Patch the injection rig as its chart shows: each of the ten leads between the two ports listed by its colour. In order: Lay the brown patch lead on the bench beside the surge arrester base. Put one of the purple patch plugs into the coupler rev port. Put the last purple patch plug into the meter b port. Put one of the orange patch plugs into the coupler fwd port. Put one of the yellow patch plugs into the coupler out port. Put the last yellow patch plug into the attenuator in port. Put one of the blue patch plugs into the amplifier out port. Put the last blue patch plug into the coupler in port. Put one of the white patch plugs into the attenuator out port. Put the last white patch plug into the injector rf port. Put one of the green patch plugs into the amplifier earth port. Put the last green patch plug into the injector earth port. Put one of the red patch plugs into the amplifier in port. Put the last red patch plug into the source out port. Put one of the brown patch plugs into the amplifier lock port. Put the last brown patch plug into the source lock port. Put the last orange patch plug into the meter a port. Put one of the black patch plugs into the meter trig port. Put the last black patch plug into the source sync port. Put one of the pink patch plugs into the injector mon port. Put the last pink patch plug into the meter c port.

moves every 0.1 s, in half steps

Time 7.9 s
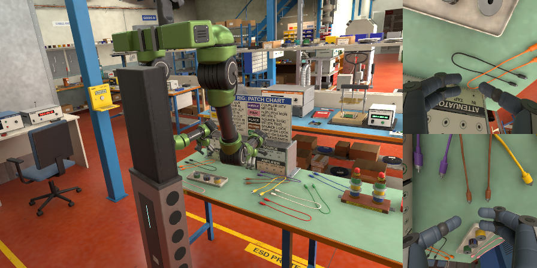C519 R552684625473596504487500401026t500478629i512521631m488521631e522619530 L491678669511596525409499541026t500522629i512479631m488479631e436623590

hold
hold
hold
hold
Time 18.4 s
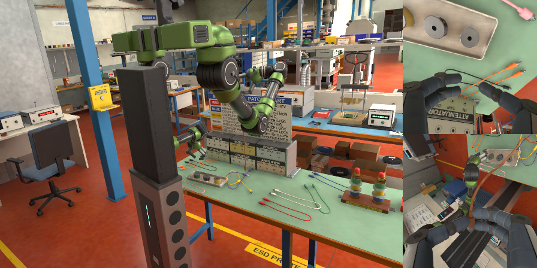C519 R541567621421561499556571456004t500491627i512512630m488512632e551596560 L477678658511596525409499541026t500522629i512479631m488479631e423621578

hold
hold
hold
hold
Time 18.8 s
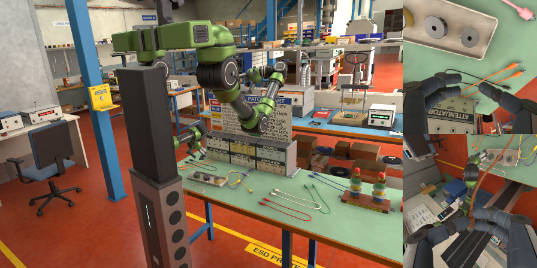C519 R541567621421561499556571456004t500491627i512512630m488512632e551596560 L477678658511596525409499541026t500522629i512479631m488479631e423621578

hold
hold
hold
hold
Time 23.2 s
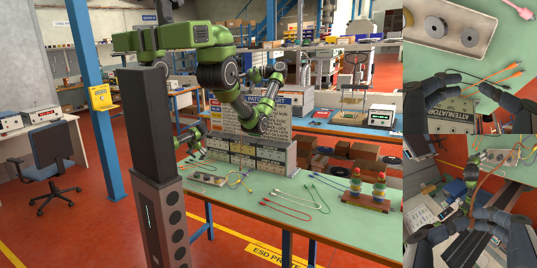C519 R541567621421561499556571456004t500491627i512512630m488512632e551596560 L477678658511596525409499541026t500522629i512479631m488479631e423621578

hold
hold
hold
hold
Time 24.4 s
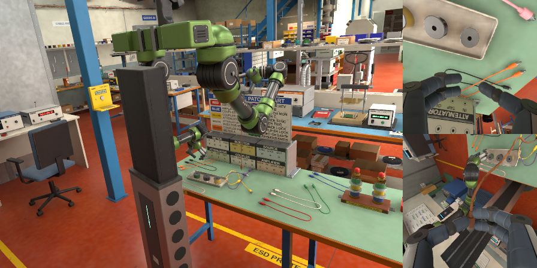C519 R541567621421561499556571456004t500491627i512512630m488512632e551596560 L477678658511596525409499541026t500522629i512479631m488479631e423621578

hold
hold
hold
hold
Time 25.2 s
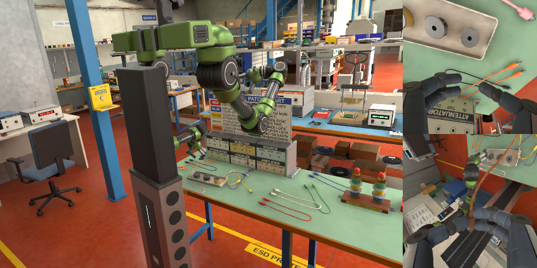C519 R541567621421561499556571456004t500491627i512512630m488512632e551596560 L477678658511596525409499541026t500522629i512479631m488479631e423621578

hold
hold
hold
hold
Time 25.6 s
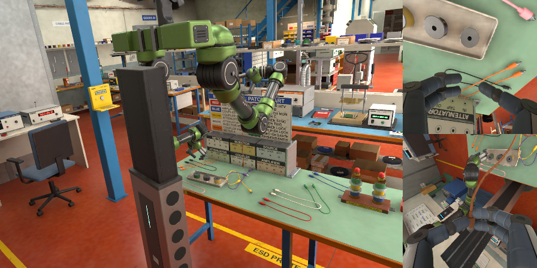C519 R541567621421561499556571456004t500491627i512512630m488512632e551596560 L477678658511596525409499541026t500522629i512479631m488479631e423621578

R502498494
R506498490500502500500
R516498482500506500500
R523498473497510500500
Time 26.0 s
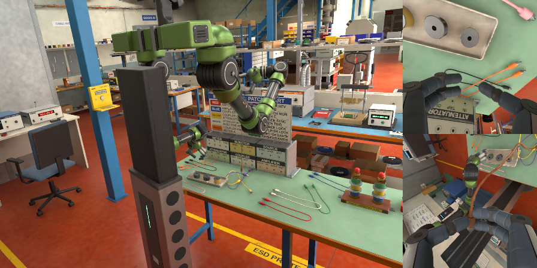C519 R542567621421561499555571456004t500491627i512512630m488512632e551596559 L477678658511596525409500541026t500522629i512479631m488479631e423621578

R535498462497512500500
R544498451497516500500
R554498443497518500500
R561496434497522500500
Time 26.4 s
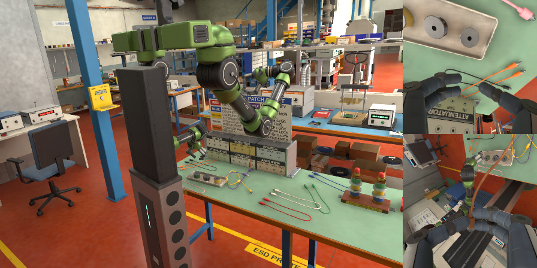C519 R549567614421561505551570450004t500491627i512512630m488512632e554598553 L477678658511596525409500541026t500522629i512479631m488479631e423621578

R572494425496526502500
R580496415496528502500
R589496405494532500500
R595496397494534500500
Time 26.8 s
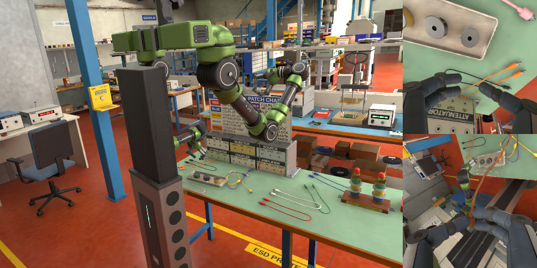C519 R562566602422561516542569441004t500491627i512512630m488512632e559600544 L477678658511596525409500541026t500522629i512479631m488479631e423621578

R602494390493538499500
R605494382492540501500
R608494379492542501500t500515490i500487492m500483490
R608494376492542501500t500517487i500485490m500482488
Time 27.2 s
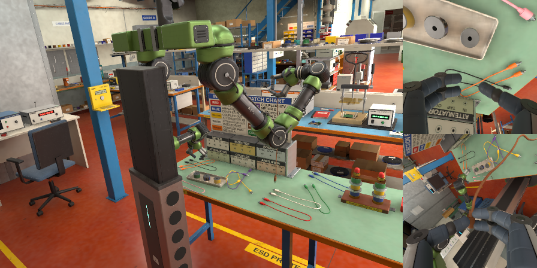C519 R579566584427561530527567431003t500491627i512512630m488512632e565601530 L477678658511596525409500541026t500522629i512479631m488479631e423621578

R608492376492544501500t500519485i500483489m500480486
R606492375492544501500
R606494375490544502500m500480487
R605494374490544502500
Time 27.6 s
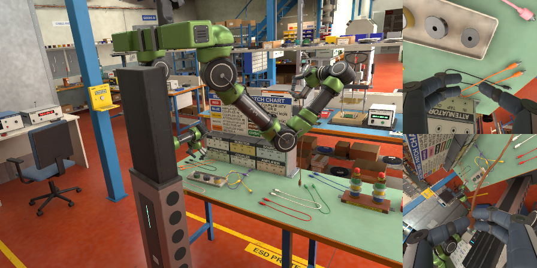C519 R595565567435562543511564424003t500492626i512511630m488512632e571599516 L477678658511596525409499541026t500522629i512479631m488479631e423621578

R603496375489544501500
R601498375489544501500
R596500377487544500500
R593502382486542501500
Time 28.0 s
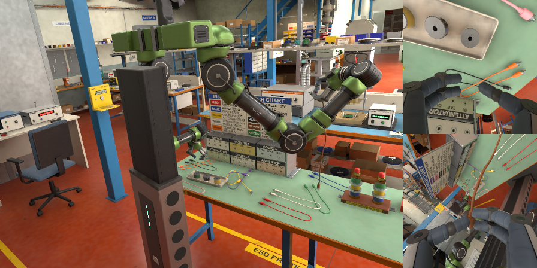C519 R615565544448564556488559420003t500492626i512511630m488512632e576595503 L477678658511596525409499541026t500522629i512479631m488479631e423621579

R583504390486540501500
R575508399486538501500
R565510411487534502500
R558510423489530501500
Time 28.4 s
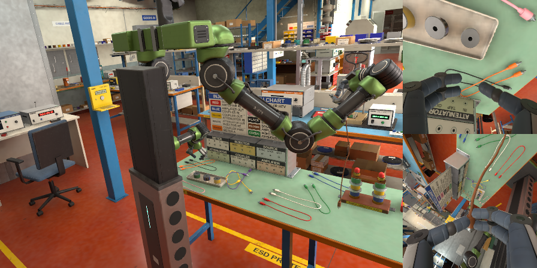C519 R629566527460568561469553421003t500492626i512511630m488512632e579590493 L477678658511596525409499541026t500522629i512479631m488479631e423621579

R550508432489526501500
R542506441490524499500
R534508450492520501500t500516489i500486492m500482489
R526508460492516501500t500513492i500489494m500485491
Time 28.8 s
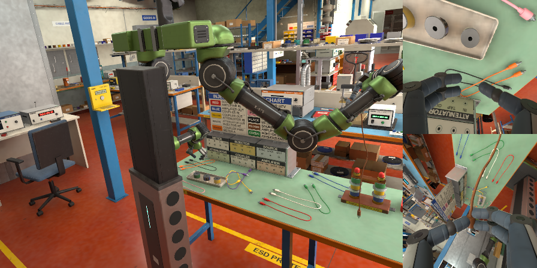C519 R637568516467571562458548423003t500492626i512511630m488512632e580587487 L477678658511596525409499541026t500522629i512479631m488479631e423621579

R517508470494512500500
R511508478494510500500i500488493
R505506488
hold
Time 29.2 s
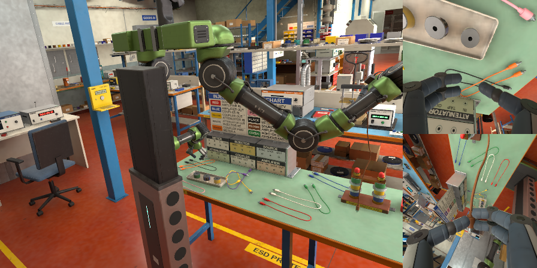C519 R641570512471573562453545424003t500491627i512511630m488512632e581586485 L477678658511596525409499541026t500522629i512479631m488479631e423621579

hold
hold
hold
hold
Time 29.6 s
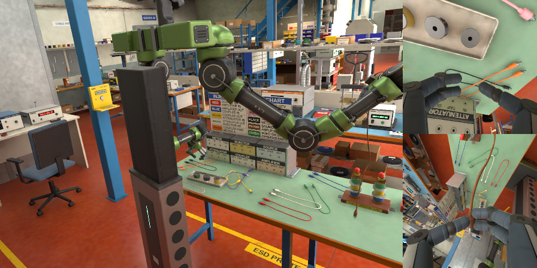C519 R641570512471573562453545424003t500491627i512511630m488512632e581586485 L477678658511596525409499541026t500522629i512479631m488479631e423621579

R493498502
hold
hold
hold
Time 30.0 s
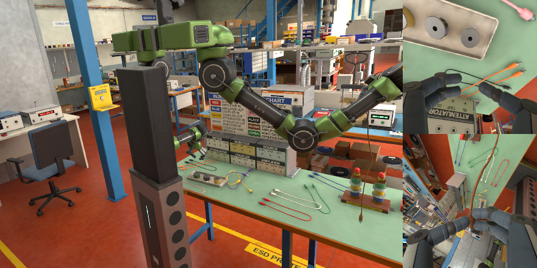C519 R640570512471573562453545424003t500491627i512511630m488512632e580586485 L477678658511596525409499541026t500522629i512479631m488479631e423621579

R496496502
hold
hold
hold
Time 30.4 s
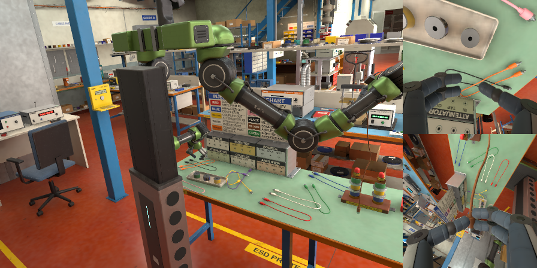C519 R640570512471573562453545424003t500491627i512511630m488512632e580586485 L477678658511596525409499541026t500522629i512479631m488479631e423621579

R498504496497504500500
R501514493496506502500
R503530487493512502500
R504548485489516504500
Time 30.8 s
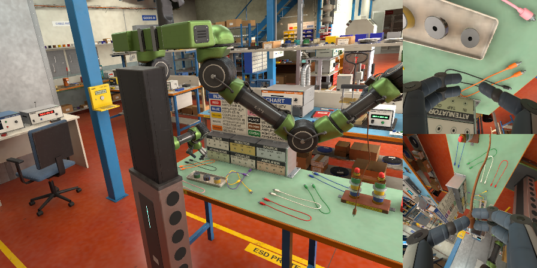C519 R641572511472574561450543425003t500491627i512511630m488512632e580587485 L477678658511596525409499541026t500522629i512479631m488479631e423621579

R503572487486522504500
R502596491482526506500
R500618497479530506500
R496634505477534509500
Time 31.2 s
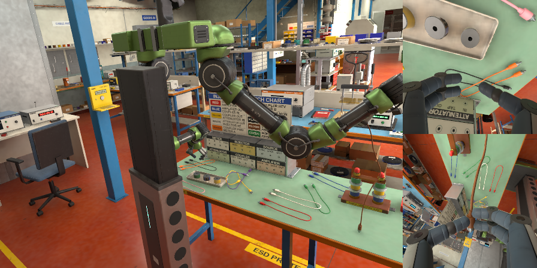C519 R642586509478578558439535429003t500491627i512511630m488512632e574594487 L477678658511596525409499541026t500522629i512479631m488479631e423621579

R495644512477534509500
R496648517477534509500
R498650524475532508500t500514490i500487492m500484490
R502650528476530506500t500516488i500486491m500482489
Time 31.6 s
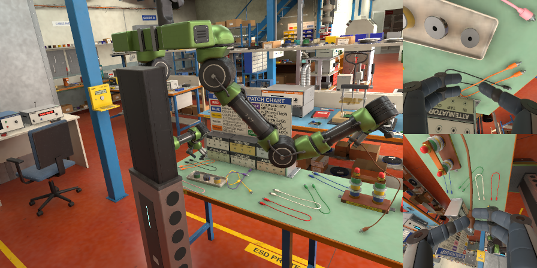C519 R643611512484584551425523438003t500491627i512511630m488512632e563605493 L477678658511596525409499541026t500522629i512479631m488479631e423621579

R506650534476528506500t500518486i500484489m500480487
R507648535478528507500t500519485i500483489
R509648536479528506500
R509648536478528505500
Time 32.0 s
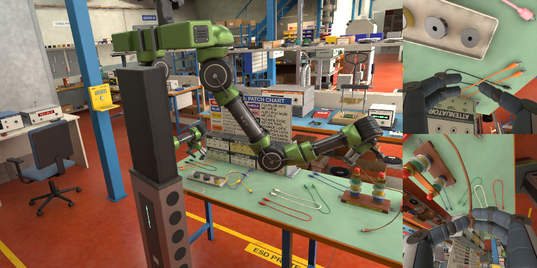C519 R644635517487589543415512449003t500492626i512511630m488512632e555611499 L477678658511596525409499541026t500522629i512479631m488479631e423621579

R510648535479526503500
R510648535479524503500
R508648533482522503500
R510648532483520501500
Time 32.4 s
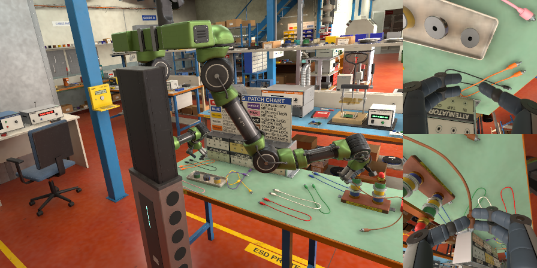C519 R646660522489594534408504460003t500492626i512511630m488512632e550614504 L477678658511596525409499541026t500522629i512479631m488479631e423621579

R506650526486518501500
R506650524487516500500
R506642518490512499500
R505630515493510499500
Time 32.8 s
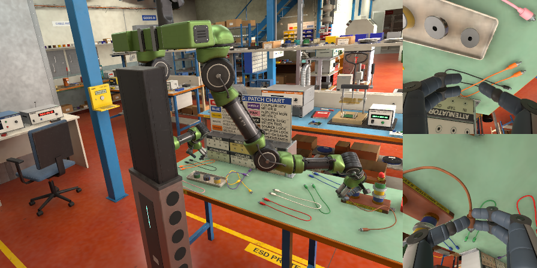C519 R648685526491596527405500469003t500492626i512511630m488512632e552613507 L477678658511596525409499541026t500522629i512479631m488479631e423621579

R505610510
R500592506
R500566500
R497546500
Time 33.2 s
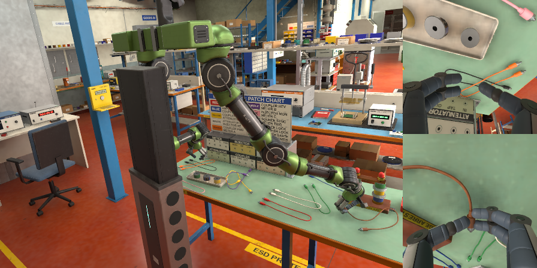C519 R649702528492596526404500471003t500492626i512511630m488512632e559609508 L477678658511596525409499541026t500522629i512479631m488479631e423621579

R498524499
Rt500516488i500486491m500482488
Rt500513492i500489494m500484491
R497498500
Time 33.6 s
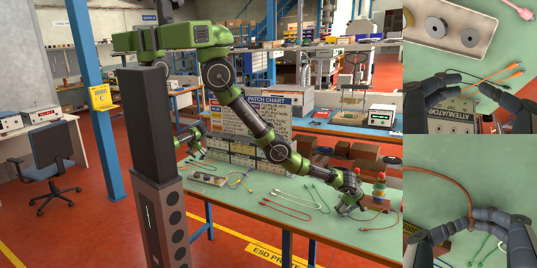C519 R649705527492596526404500471003t500491627i512511630m488512632e562607508 L477678658511596525409499541026t500522629i512479631m488479631e423621579

Rt500513491i500488493
hold
Rt500510494i500491495m500488493
Rt500495506i500505505m500502503
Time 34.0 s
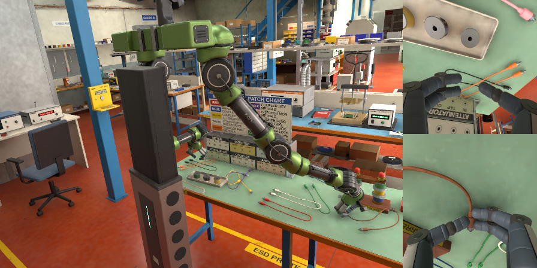C519 R649705528492596526404500471004t500491627i512511630m488512632e562607508 L477678658511596525409499541026t500522629i512479631m488479631e423621579

Rt500476513i500521510m500521509
Rt500468514i500529512m500524508
Rt500469510i500533511m500528508
Rt500472506i500532508m500516504
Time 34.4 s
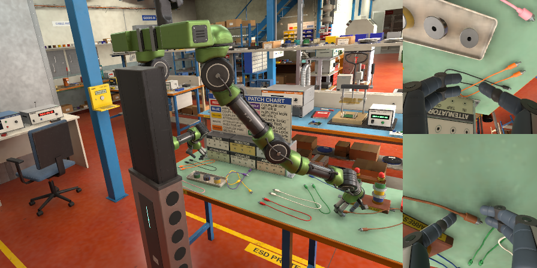C519 R650703527493596526404501471050t500465641i512527638m488537642e562607508 L477678658511596525409500541026t500522629i512479631m488479631e423621579

Rt500478502i500531505
Rt500484500i500530504m500502500
R487518500i500531504
Rt500501500i500531504
